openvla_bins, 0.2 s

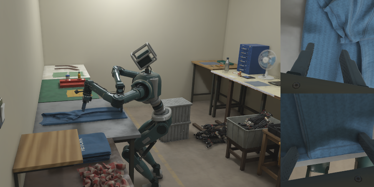R -179 136 2350, -2 96 27, -30 -26 92, 105. L -451 122 2116, -27 94 21, -23 -28 93, 46. Base. Camera 1639, 2 -96 -29

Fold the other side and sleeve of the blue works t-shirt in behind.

128 128 128 128 128 128 244 118 132 126 127 150 137 106 128 128 128
